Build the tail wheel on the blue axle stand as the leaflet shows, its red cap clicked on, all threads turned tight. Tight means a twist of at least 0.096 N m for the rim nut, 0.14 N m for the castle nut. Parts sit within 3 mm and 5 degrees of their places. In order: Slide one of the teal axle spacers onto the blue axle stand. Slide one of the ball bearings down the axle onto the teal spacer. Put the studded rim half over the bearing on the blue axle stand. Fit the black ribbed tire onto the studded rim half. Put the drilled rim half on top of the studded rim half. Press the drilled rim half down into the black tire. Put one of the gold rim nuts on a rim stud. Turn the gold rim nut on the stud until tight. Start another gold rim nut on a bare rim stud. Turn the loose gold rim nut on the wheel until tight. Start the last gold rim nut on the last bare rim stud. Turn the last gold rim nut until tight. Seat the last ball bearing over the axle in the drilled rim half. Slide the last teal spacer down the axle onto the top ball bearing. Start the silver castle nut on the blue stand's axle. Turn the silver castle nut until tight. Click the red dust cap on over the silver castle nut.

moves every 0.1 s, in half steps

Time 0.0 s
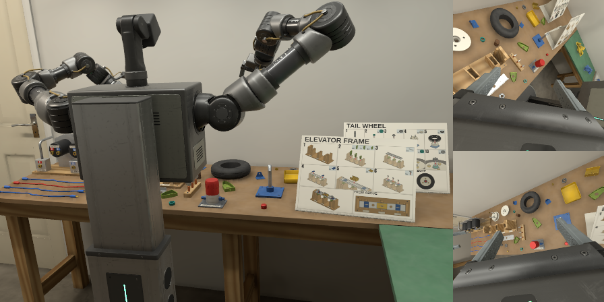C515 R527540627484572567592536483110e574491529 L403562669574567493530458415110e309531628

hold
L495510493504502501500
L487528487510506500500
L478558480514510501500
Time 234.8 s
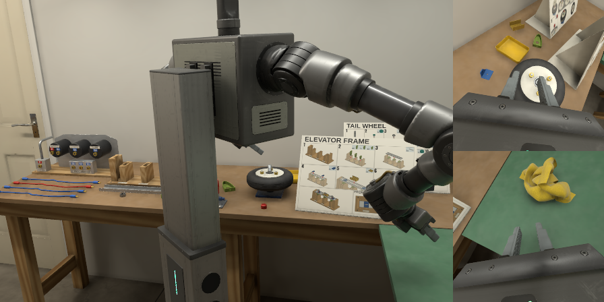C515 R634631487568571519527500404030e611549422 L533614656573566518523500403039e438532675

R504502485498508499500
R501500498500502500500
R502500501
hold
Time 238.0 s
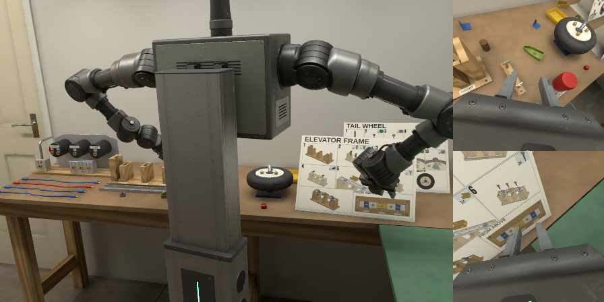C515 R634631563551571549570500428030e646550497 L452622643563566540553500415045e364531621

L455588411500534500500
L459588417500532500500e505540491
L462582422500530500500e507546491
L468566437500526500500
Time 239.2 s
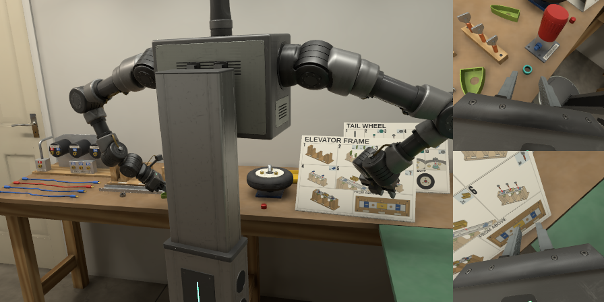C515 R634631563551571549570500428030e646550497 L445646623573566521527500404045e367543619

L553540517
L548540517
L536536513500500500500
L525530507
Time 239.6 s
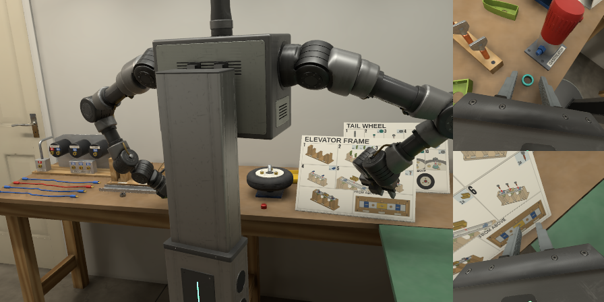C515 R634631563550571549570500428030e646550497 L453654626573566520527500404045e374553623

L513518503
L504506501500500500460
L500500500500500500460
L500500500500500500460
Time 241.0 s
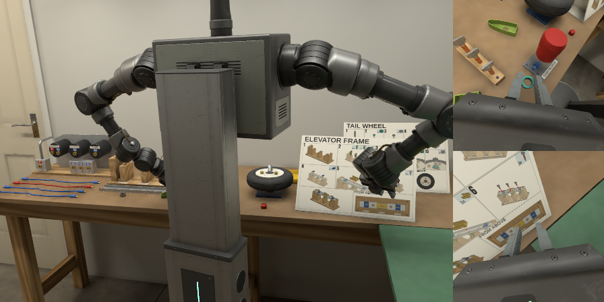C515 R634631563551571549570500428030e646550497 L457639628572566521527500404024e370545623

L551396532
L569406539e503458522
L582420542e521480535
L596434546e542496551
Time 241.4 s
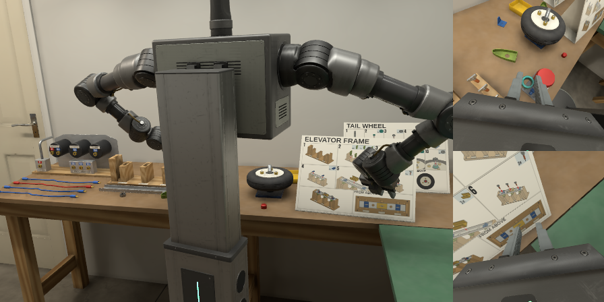C515 R634631563551571549570500428030e646550497 L472620636573566521527500404024e370536626

L605450542e555510559
L610464538
L616474533
L620484529
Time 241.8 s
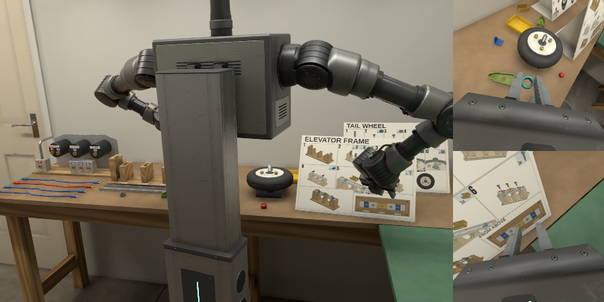C515 R634631563551571549570500428030e646550497 L495613643573565520527500404024e384540639

L622492523
L621502514
L620510506e624524550
L614522498500502500500
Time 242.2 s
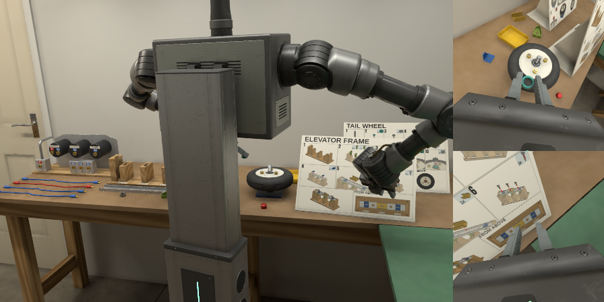C515 R634631563551571549570500428030e646550497 L520615646573565520527500404024e408546651

L600528493
L577530490
L551524487
L525514491
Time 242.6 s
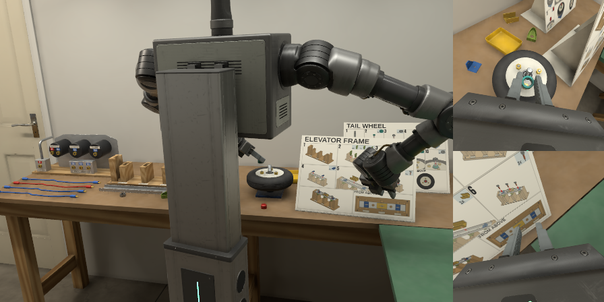C515 R634632563550571549570500428030e646550497 L534620644573566520526500403024e426552654

L508504496
hold
hold
hold
L523502506
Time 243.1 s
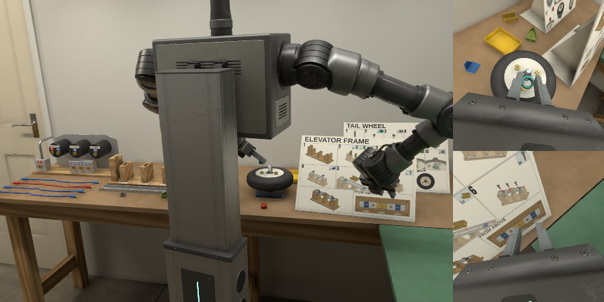C515 R634631563550571549570500428030e646550497 L535621644573566520526500403024e427553654

L544504512
L547506512
L529510508
L512514504
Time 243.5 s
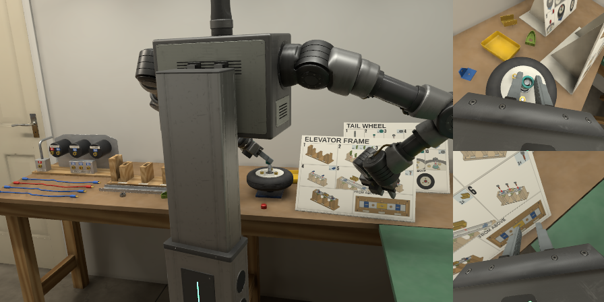C515 R634632563550571549570500428030e646550497 L543622646573566520526500403024e434554654

L502518501
L497524500
L498532499
L500538500
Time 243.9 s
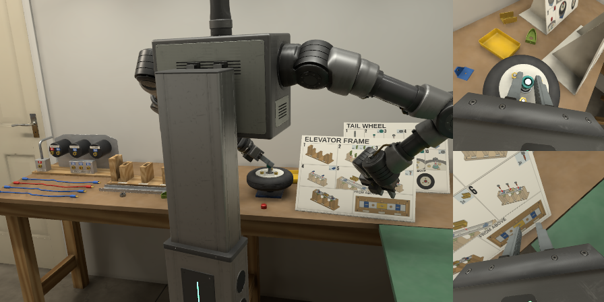C515 R634631563551571549570500428030e646550497 L543627646573565520526500403024e435557653

L498538499e508518493
L498524499
L500508500
hold
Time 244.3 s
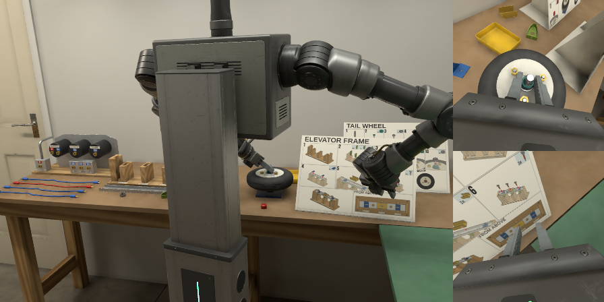C515 R634631563550571549570500428030e646550497 L543632646573566520526500403024e436559652

hold
hold
L500500500500500500510
L500500500500500500508
hold
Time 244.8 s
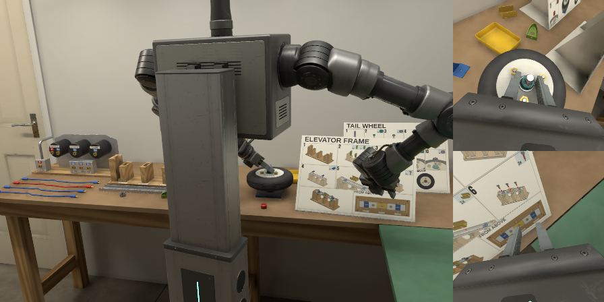C515 R634631563551571549570500428030e646550497 L543632646573566520526500403034e436560652

hold
hold
hold
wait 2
R479490507500482500500 L494486498
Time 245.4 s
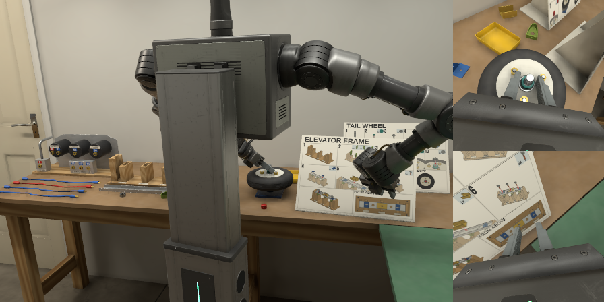C515 R634631563550571550570500429030e646550497 L543632646573566520526500403032e436560652

R456482517501462498500 L487470497
R431486522501446498500 L482458496
R410496531503434500500 L477458494499498502500
R389504537503428500500e504492511 L449464500498488506500
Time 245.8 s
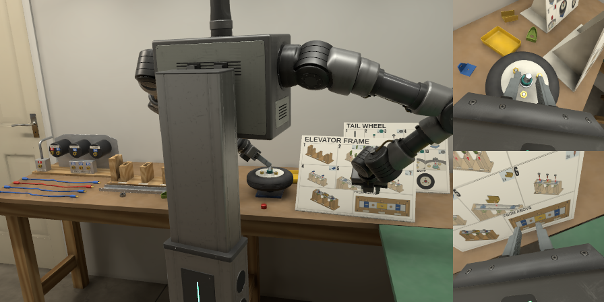C515 R619629569527570566593500462030e647547494 L539624645572566521527500404032e432555654

R375510542502428501514e501506531 L417476506494478513500
R366516544502432501500e494526536 L389492509492470519500
R363520545503438500500e489540543 L373504509491466521500
R364522543503448500500 L366512509491466518500
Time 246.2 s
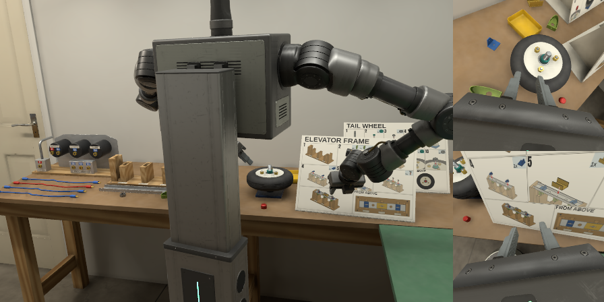C515 R592633578495569573600499507044e646552501 L516622647558576531547500412032e421549654

R364522543502454501500 L363514509489468517514
R366524544502462501500 L363518509488470519500e427468486
R370522545503468502500 L366520509488470519500e434464486
R370524542503476502500 L366522509488470516500e428466479
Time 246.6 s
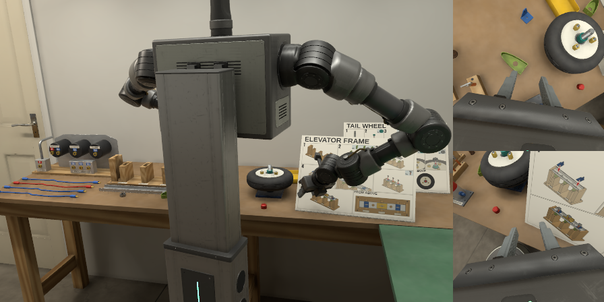C515 R565638587476567570595500532044e640565517 L488626648541584535565500424046e405543651

R375524542502482501500 L367522507486470514500
R378526539502488501500e426574577 L366520509486470514500
R387522536e421568565 L369520508487472513500
R411518529502502501500e426560546 L367522507486472512500
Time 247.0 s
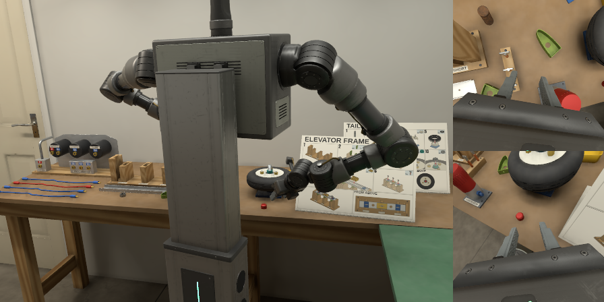C515 R541643595471566569592500539044e625580532 L461630650526590534579500439046e388536644

R438512520 L368522505484472510500
R468508508 L370522507484472510500
L371522505484472510500
R500500500 L371522508484472510500
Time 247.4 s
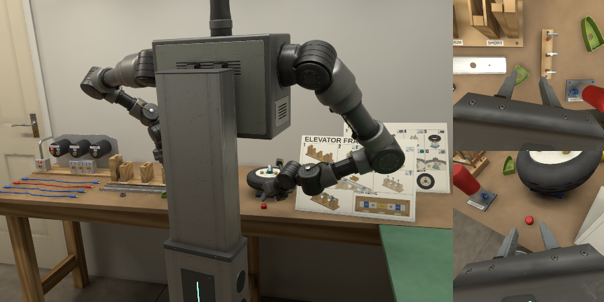C515 R535644597472566570593500537044e618586536 L434635652514595527590499456046e374531633

L371522508483472509500
L371522508482472506500
L370522507482472506500
L371522505482472506500
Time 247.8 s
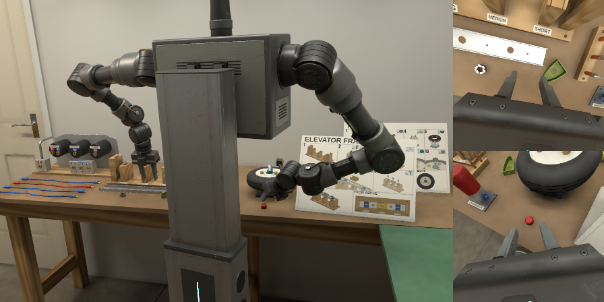C515 R534644597472566570593500537044e618586536 L407639653505599516597500475046e365526623

L375522506481470505500
L383522507482470504500
L391520506482470504500
L411516503483476502500
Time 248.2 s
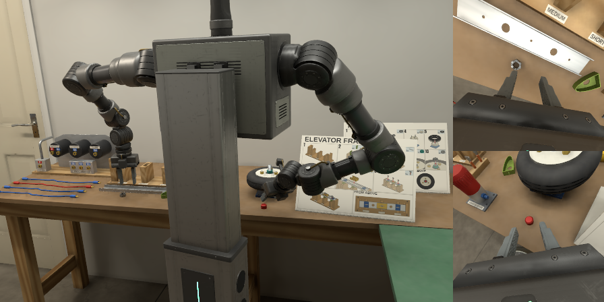C515 R535644597472566570593500537044e618586536 L384644655500600504600500496046e363525620

L438512504489484501500
L468506502494490501500
hold
L500498500
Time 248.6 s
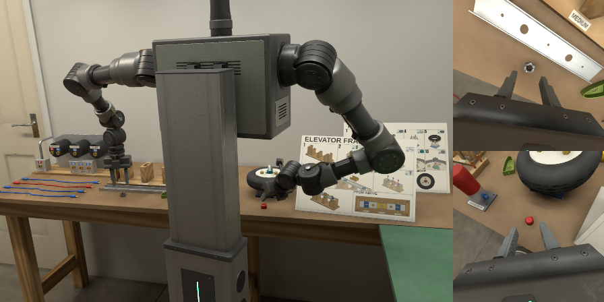C515 R535644597472566570593500537044e618586536 L378645655500600500600500502046e363526620

hold
hold
L500522503500502500500
L502542504e522518527
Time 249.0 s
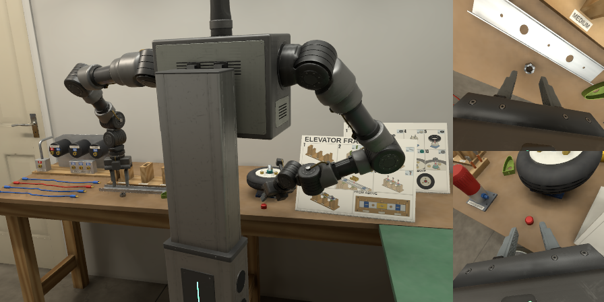C515 R535644597472566570593500537044e618586536 L378648655500600500600500501046e364526621

L503550505500502500500
L502544507502502501500
L500538503
R501500498 L500530500
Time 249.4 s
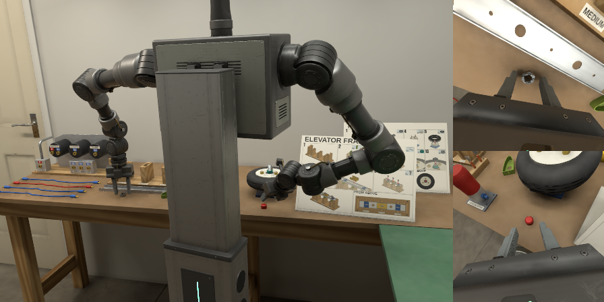C515 R535644597472566570593500537044e618586536 L378656656500600500600500500046e369532627

L500518500
L500506500500500500460
L500500500500500500460
L500498500500500500460
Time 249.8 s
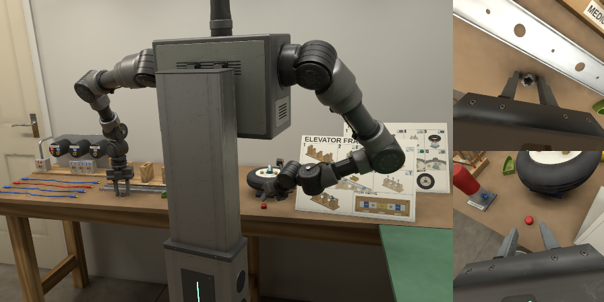C515 R535644597472566570593500537044e618586536 L378658656500600500600500500031e370533628

L501500498500500500462
hold
hold
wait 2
L519482495
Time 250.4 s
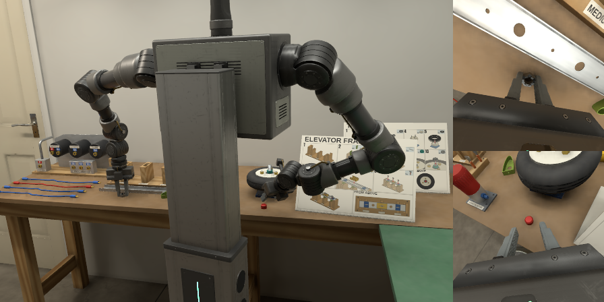C515 R535644597472566570593500537044e618586536 L378658656500600500600500500024e370533628

L546466488
L580456479500498500500
L605454471500494500500
L618456466500492500500
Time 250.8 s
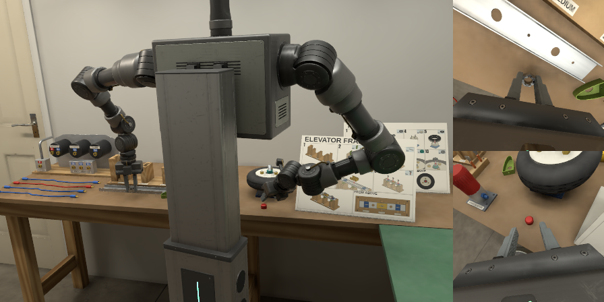C515 R535644597472566570593500537044e618586536 L392650652500600500600500502024e368529626

L624460466500492500500
L627462465498488499500e533502539
L625462464498486499500
L627462465500482500500
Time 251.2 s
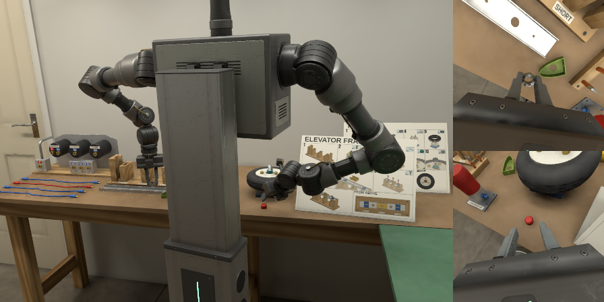C515 R535644597472566570593500537044e618585536 L418642645500600500599500510024e374530633

L627462465500480500500
L628462471498476499500
L630462478498472499500e609510576
L629464485499466502500e630506577
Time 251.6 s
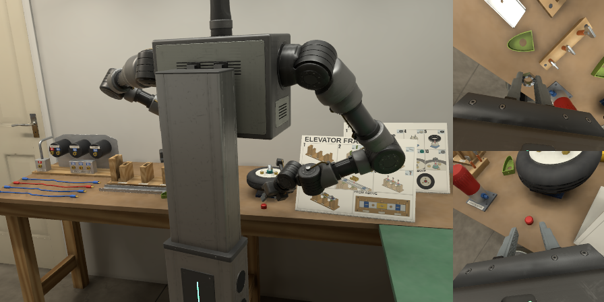C515 R535644597472566570593500537044e618586536 L444634639501600500596499526024e392533647

L630466490499464502500e639502569
L632468497500460500500e638496558
L632468505500458500500
L632470507500456500500e642476536
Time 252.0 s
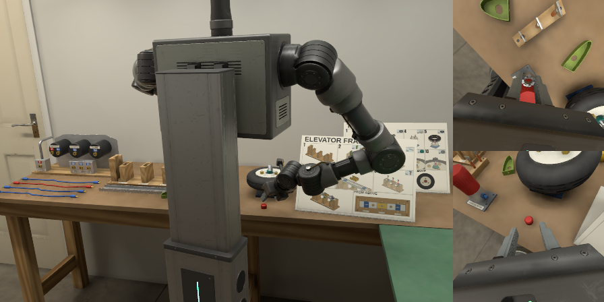C515 R535644597472566570593500537044e618586536 L471627638500600500586500551024e420533659

L632474510500456500500e641472525
L633478516500454500500e630474513
R500500500 L633480516498452499500e624480501
L634480514501450498500e625470494
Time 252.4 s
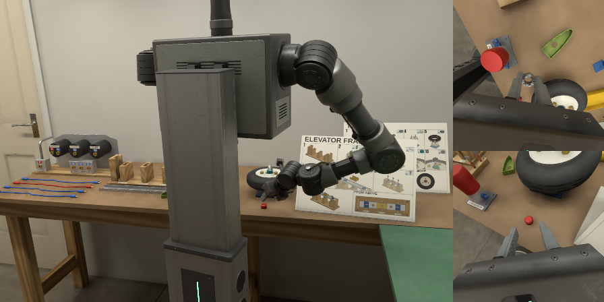C515 R535644597472566570593500537044e618585536 L498622641500600500565501576024e448528662

L634484514501450498500e625476484
L636486515501448498500
L634490514500444500500
L628498512500440500500
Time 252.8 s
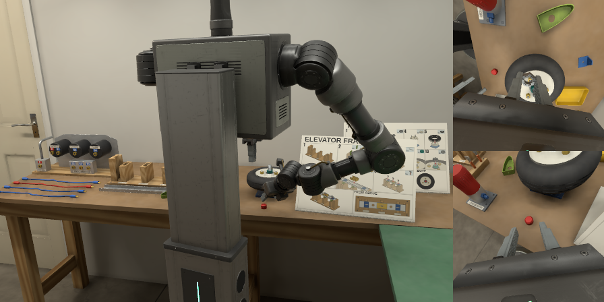C515 R535644597472566570593500537044e618586536 L526620643500600500532500595024e473525657

L617506511501442498500
L588516508501456498500
L559520506501474498500
L526516503501488498500
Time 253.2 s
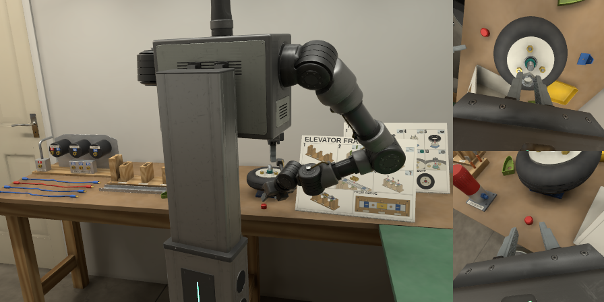C515 R535644597472566570593500537044e618586536 L546622645500600500501500600024e490530648

L506506502
hold
hold
L500500500
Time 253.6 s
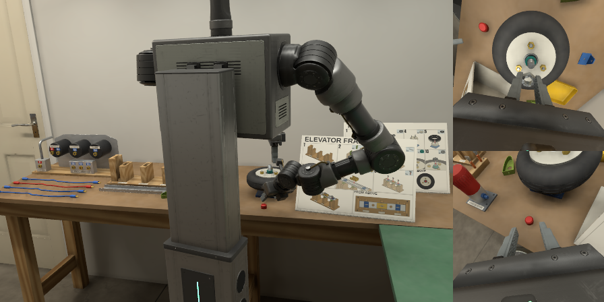C515 R535644597472566570593500537044e618586536 L546623645500600500499500600024e491530648

hold
hold
hold
L479502501
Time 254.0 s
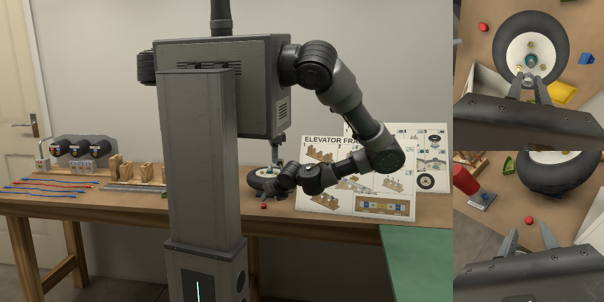C515 R535644597472566570593500537044e618586536 L547623645500600500499500600024e491530648

L462506500
L466512501
L483516499
L496518499
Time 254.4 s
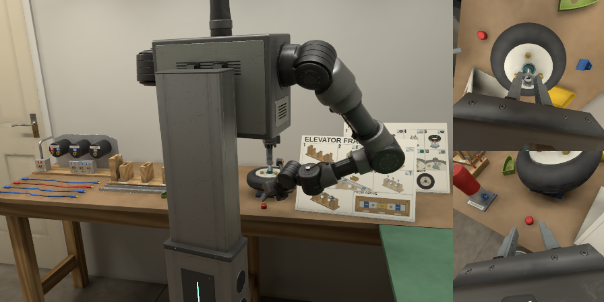C515 R535644597472566570593500537044e618585536 L541625645501600500499500600024e486532650

L498518499
L501524498
L500526500
L500520500
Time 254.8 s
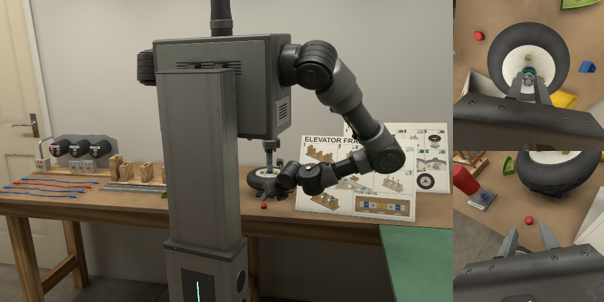C515 R535644597472566570593500537044e618586536 L541630645500600500499500600024e486535649

L500508500500500500500
hold
hold
L500504500500546500500e507482501
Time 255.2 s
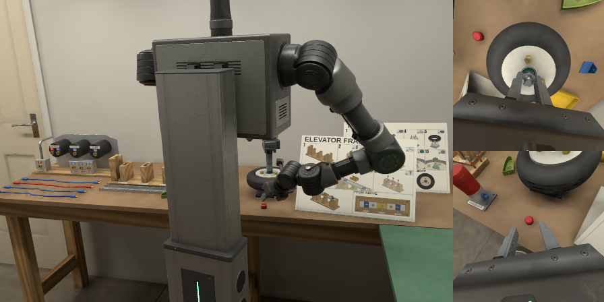C515 R535644597472566570593500537044e618585536 L541630645500600500499500600024e486535649

L502506501500592500500
L502506501500616500500
L502506501500618500500
L501506498500620500500
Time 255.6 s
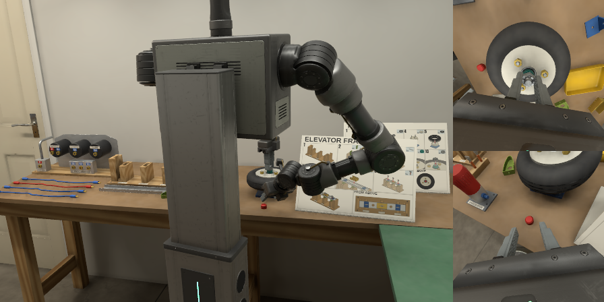C515 R535644597472566570593500537044e618586536 L541630645500600500565500576024e489530649

L501506498500620500500e521468493
L501506498500620500500
L501506498500620500500
L501506498500618500500e513482493
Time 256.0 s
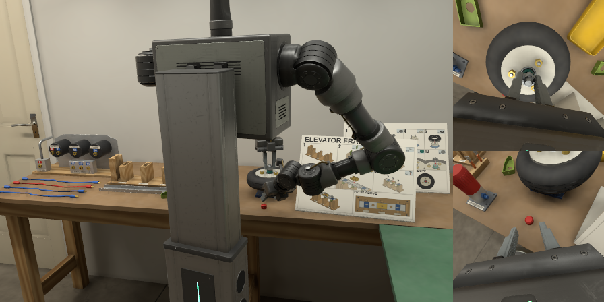C515 R535644597472566570593500537044e618586536 L541630646500600500600500503024e492523648

L500506497500618500500e508494496
L500506497500620500500e504502498
L500506497500620500500e501502498
L500506497500620500500e501504498
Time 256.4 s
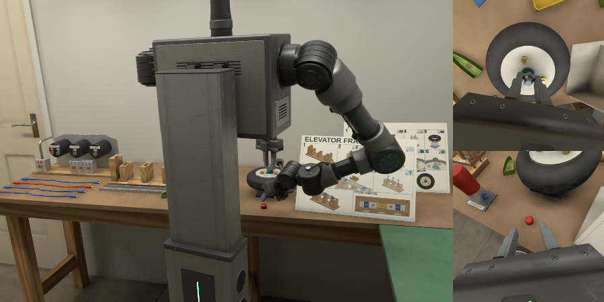C515 R535644597472566570593500537044e618586536 L541630645500600500569500427024e493522647

L498506499500618500500e500506500
L498506499500618500500e500506500
L498506499500620500500e500506500
L498506499500620500500e500506500
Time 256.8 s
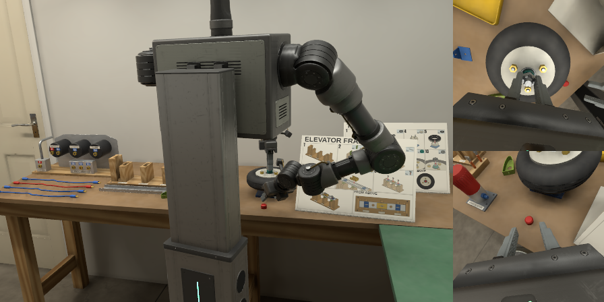C515 R535644597472566570593500537044e618585536 L541630645500600500493500400024e493522647

L498506499500618500500e500506500
L497506500500618500500e503502500
L497506500500620500500e500502500
L497506500500620500500
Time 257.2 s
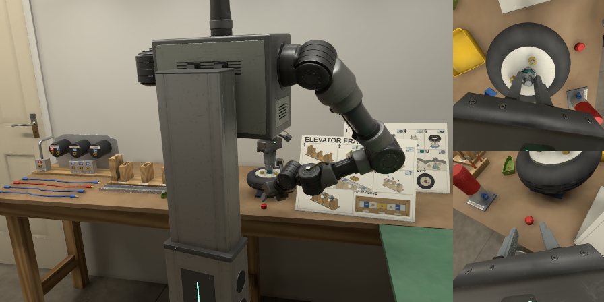C515 R535644597472566570593500537044e618585536 L541631645500600500421500438024e494522647

L497506500500612500500
L497506500500572500500
hold
L499504502500506500500
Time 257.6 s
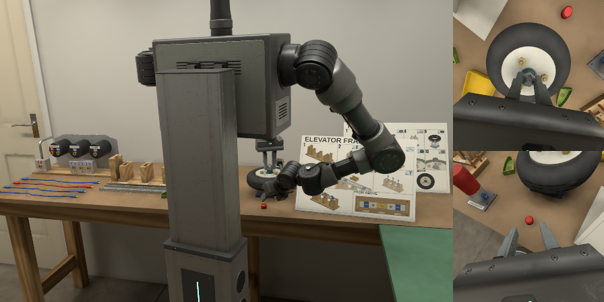C515 R535644597472566570593500537044e618585536 L541631645500600500401500486024e495519646

hold
hold
L499506502500500500510
hold
hold
